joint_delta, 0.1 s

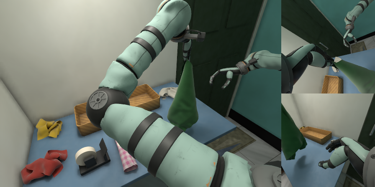R joints 51 75 -37 108 120 -47 43, 521 -177 971, -20 72 -67, 96 26 0, 45, tips 13 11 105, 18 68 106, 3 68 105. L joints 97 53 -44 100 115 -87 41, 521 34 1159, 10 -14 -99, -57 81 -17, 0, tips 12 -35 105, 19 -40 105, 5 -38 105. Torso joints 197. Base. Camera 98 397 1370, 77 -30 -56, -42 -91 -8

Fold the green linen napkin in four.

R500500500500500500500501t500499500i500500500m500500500 Lt502478490i497513494m499507496 B500500500
